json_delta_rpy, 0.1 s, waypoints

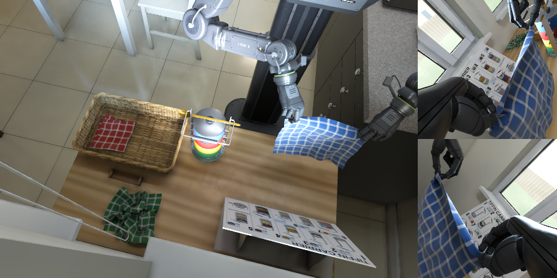R 357 2 314, 20 13 -97, 82 53 24, 0, tips 14 36 102, 20 48 105, 6 48 104, -8 36 47, -19 35 43. L 361 233 306, 9 -6 -99, -82 56 -11, 0, tips 13 -37 102, 20 -47 104, 5 -47 104, -9 -36 47, -18 -35 43. Base. Camera 841 -185 1069, -42 -5 -91, -22 97 4

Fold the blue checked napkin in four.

{"right": {"position": {"x": -17.8, "y": -1.7, "z": -9.4}, "rotation": {"roll": -0.5, "pitch": 0.3, "yaw": 0.2}, "thumb": {"thumb_x": -0.1, "thumb_y": 2.6, "thumb_z": -1.0}, "index": {"index_x": -0.2, "index_y": -0.8, "index_z": -0.8}, "middle": {"middle_x": -0.2, "middle_y": -1.4, "middle_z": -0.6}, "ring": {"ring_x": -0.2, "ring_y": -0.4, "ring_z": 0.4}, "little": {"little_x": 0.9, "little_y": -0.3, "little_z": 0.3}}, "left": {"position": {"x": -16.6, "y": -2.1, "z": -9.0}, "rotation": {"roll": 0.1, "pitch": 0.4, "yaw": 0.1}, "thumb": {"thumb_x": 0.0, "thumb_y": -3.3, "thumb_z": -1.2}, "index": {"index_x": -1.1, "index_y": 1.1, "index_z": -0.9}, "middle": {"middle_x": -0.1, "middle_y": 1.6, "middle_z": -0.8}, "ring": {"ring_x": -0.2, "ring_y": -0.2, "ring_z": -0.3}, "little": {"little_x": 0.6, "little_y": 0.8, "little_z": 0.7}}, "base": {"forward": 0.0, "left": 0.5, "turn_left": 0.0}}
